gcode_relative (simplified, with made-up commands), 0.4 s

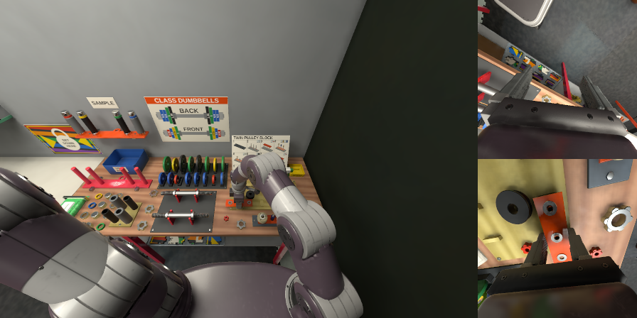R 469 -1 777, 0 0 -100, -100 1 0, 42. L 166 402 902, 0 -1 -100, -42 91 0, 94. Base. Camera 24 2 1541, 71 0 -70, 0 -100 0

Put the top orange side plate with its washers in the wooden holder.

T1 G91 G1 X0.0 Y-0.1 Z-10.5 A0.0 B0.0 C0.0 S32.0
T2 G91 G1 X-0.3 Y0.1 Z0.0
